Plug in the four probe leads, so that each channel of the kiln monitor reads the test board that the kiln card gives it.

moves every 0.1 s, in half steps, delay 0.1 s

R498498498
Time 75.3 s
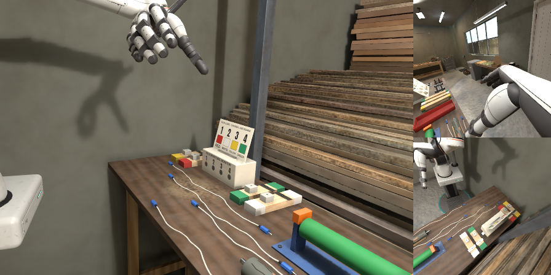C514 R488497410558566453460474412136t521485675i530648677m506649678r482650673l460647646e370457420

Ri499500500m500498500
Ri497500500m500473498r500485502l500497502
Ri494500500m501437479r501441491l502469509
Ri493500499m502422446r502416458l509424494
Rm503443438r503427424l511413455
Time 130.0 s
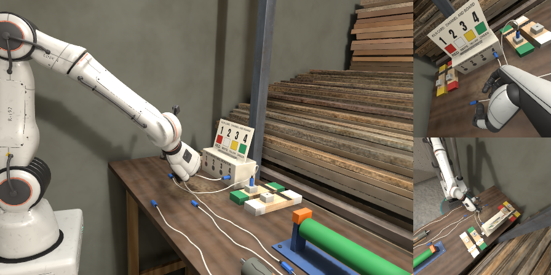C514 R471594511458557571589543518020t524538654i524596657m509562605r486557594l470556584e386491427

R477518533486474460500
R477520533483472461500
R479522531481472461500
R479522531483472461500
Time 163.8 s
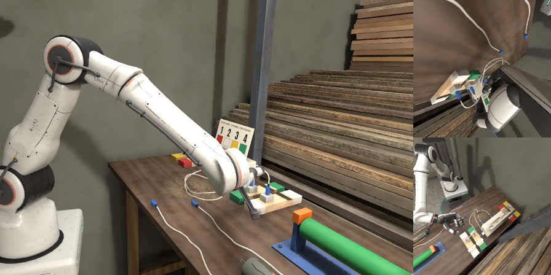C514 R534583463565502576440563549017t524540654i524594656m509561605r486557594l470555584e424501418

R472496496484482453500
R475498494482480455500
R475498494482480455500
R477500495482480455500
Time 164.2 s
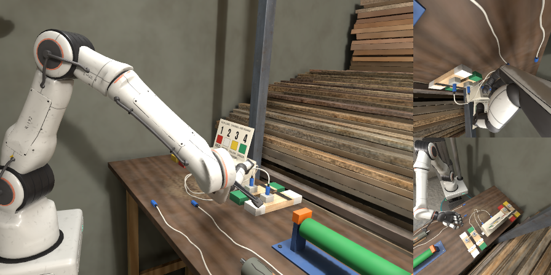C514 R527582463551491585461586532018t524539654i524594656m509561605r486557594l470555584e419499418

R474502496482478455500
R476502497482478455500
R476502497484478457500t500499500i500501500
R476502497482478457500
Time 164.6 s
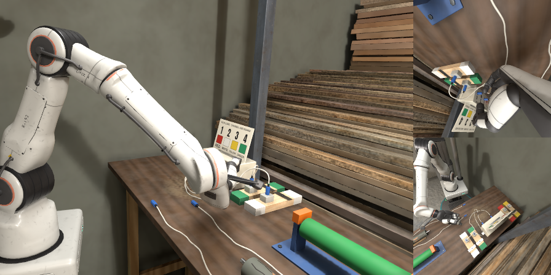C514 R521582462533488594490598516018t524539654i524595656m509561605r486557594l470555584e416497418

R476502499482478457500
R478502499482476457500
R478504499482474459500
R478506499480474459500
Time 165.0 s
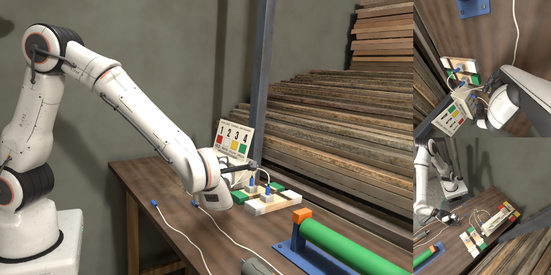C514 R516583462514493599517599505019t524538654i524595656m509561605r486557594l470555584e414497418

R478504499482476459500
R476504501482474457500
R478506501482474459500
R477508503479474461500
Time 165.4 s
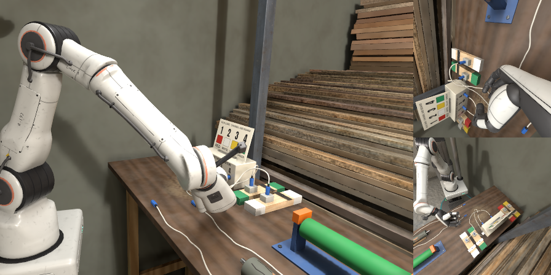C514 R509586462492508599551586497019t524538654i524595656m509561605r486557594l470555584e411495419

R477508503479474461500
R477508503479472461500
R477510503479472461500
R477510505479472461500
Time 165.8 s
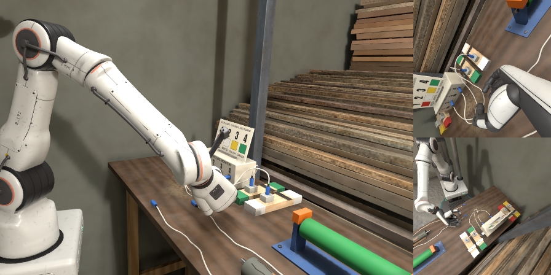C514 R504589462477528593575567498019t524538654i524595656m509561605r486557594l470555584e407494420

R477510505479470463500
R477512505479470463500
R477514507479470463500
R477514509479470465500
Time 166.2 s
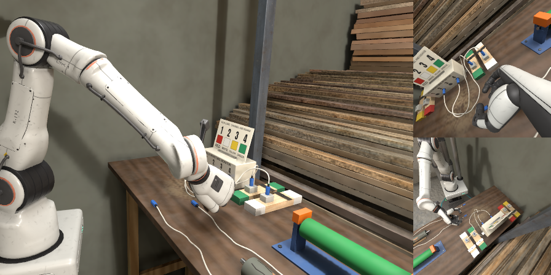C514 R500592463469548582589546507019t524538654i524595656m509561605r486557594l470555584e404493422

R479514507479470465500
R477518507477468464500
R478518509477468464500
R480518511479468467500
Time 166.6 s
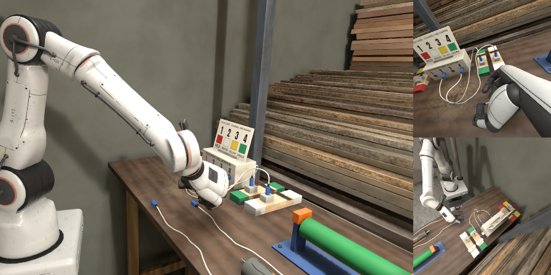C514 R494598464468572561594520526019t524538654i524595656m509561605r486557594l470555584e398492424

R480522511479468467500
R484526510478470469500
R488526510482474473500
R493522509488482482500
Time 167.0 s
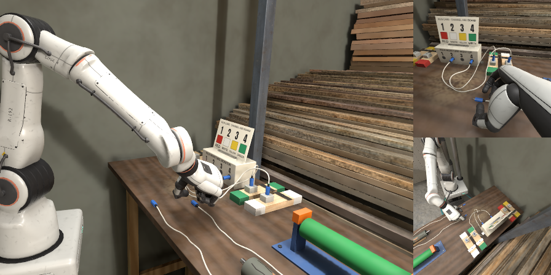C514 R491604465475588541589503546019t524538654i524595656m509561605r486557594l470555584e395491425

R495516505493490491500
R500508502
hold
hold
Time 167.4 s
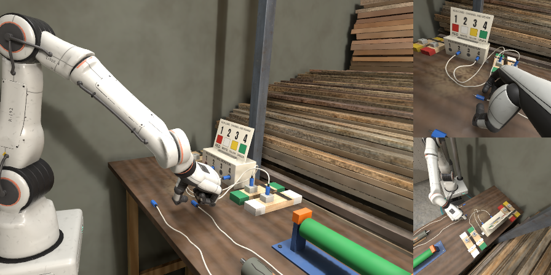C514 R491608466478591535585500552019t524538654i524595656m509561605r486557594l470555584e395491425

hold
R500500500t500502500i500499500
R502504502t500504499i500497499m500500498r500500498l500500499
R504506503500498498500t500501500i499500500m500501501r500500499l500500501
R504506503t500502500i500498500m500501500l501500500
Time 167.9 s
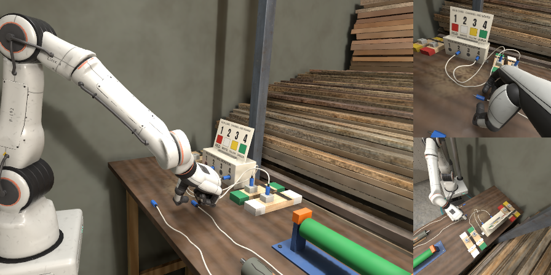C514 R491608466478591535585500552016t524540654i524594656m509561604r486557593l470555584e396491425

R504506503t500500501m500500502r500500501l501500501
R503508505t500499500i500499500
R504508503500498500500t500502499i500497499m500500499r500500499l500500499
R504506503t500499500i500500501m500501500r500500501l500501500
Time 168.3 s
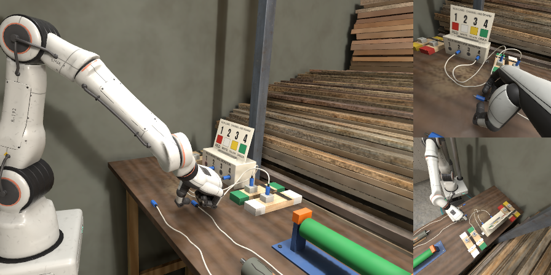C514 R492610467478591535585500553016t524540654i524593656m509561606r486557594l470555585e398492425

R504506503t500502500i500498500m500500499r500500499l500500499
R502506502t500501501m500500501r500500501l500500501
R502508502t500501500
R504508503t500503499i500496499m500500498r500500498l501500498
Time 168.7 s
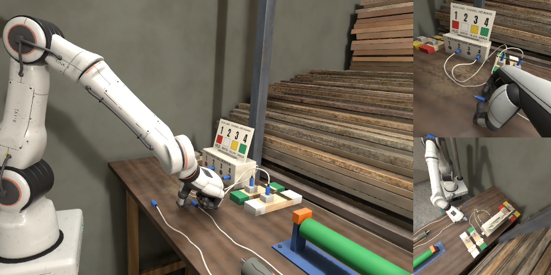C514 R493612468478591535585500553014t524542654i524592656m509562605r486557594l469556585e401492425

R504508503500498500500t500499500i500499500m500500501r500501500l501500500
R504508503t500502499i500498499m500500499r500500499l501500499
R504508503t500500501i500500501m500500502r500500501l500500501
R504508503t500501500i500498500m500501500
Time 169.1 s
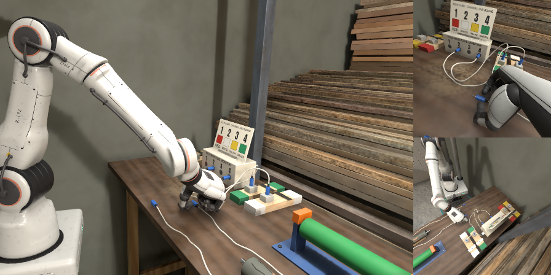C514 R494614468477591535584500554011t525543654i525590656m509561604r486557593l470556584e403493425

R498498500t500503499i500497499m500500497r500501497l500500498
Rt500506499i501495499m500500495r500500496l501501496
Rr500500496
Rm500500495r500500496l501501496
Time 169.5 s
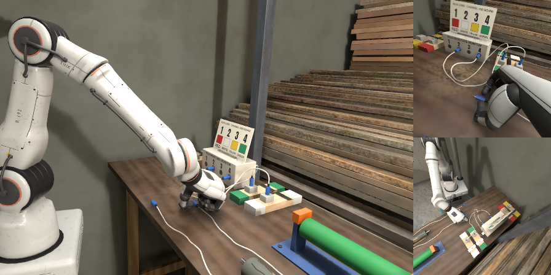C514 R494614468478591535584500554004t525548653i526585655m509561600r486557590l470556581e403493425

R498498498m500500496r500500496l501501497
Rm500500496r500501496l500501497
Rt499494502i498506502m500500504r500500503l499500504
R498500500l499501505
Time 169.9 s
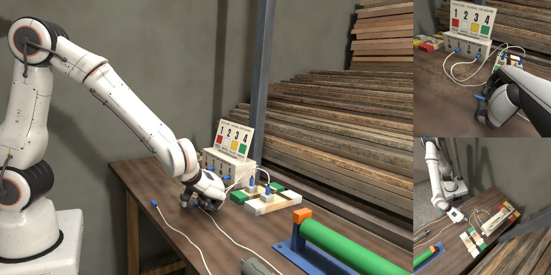C514 R494614468478591535584500554004t525548653i526585655m509561597r486558586l470557578e403493425

Rt499503502i500497502m499500509r499499508l500498507
Rt500506501i501496501
R498502500t500507500i501495500l501498502
Rt500504500i501494500m500501501
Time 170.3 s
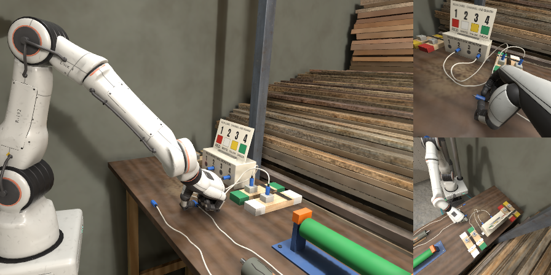C514 R494614468478591535584500554001t525551655i526584657m508561605r486556594l469555585e403493425

hold
Rt500497500i500499500
Rt500500498i500499498m500500499r500501499l500500499
Rt500503498i500497497m500500496r500500496l501500496
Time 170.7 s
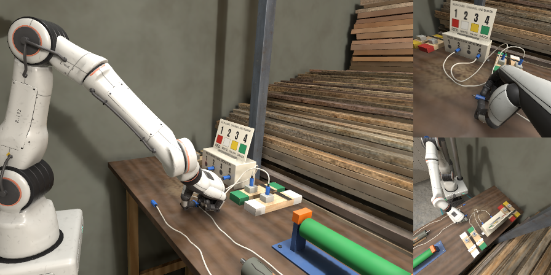C514 R494614468478591535584500554000t525550654i526582657m509562605r486557594l470555585e403493425

Rt500505498i500496497m500500495
Rm500500495r500500496l502501496
Rt500505499i500496499m500500495r500500496l501501496
Ri501496499m500500496r500501496
